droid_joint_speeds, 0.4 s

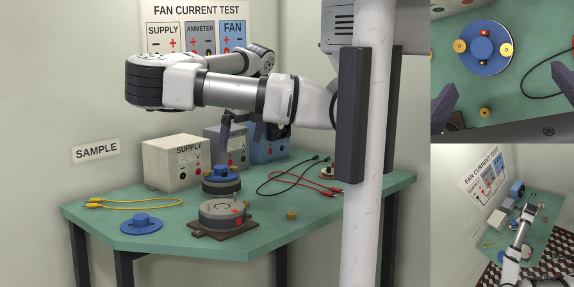R joints -49 97 83 129 98 88 97, 666 -100 141, 31 1 -95, 4 -100 0, 110. Torso joints 614. Base. Camera -249 675 435, 77 -59 -24, -61 -79 -3

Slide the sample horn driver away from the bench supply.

[-0.13, -0.09, 0.18, -0.06, 0.24, -0.16, 0.16, 0.00, 0.000, 0.000, 0.000, 0.000]
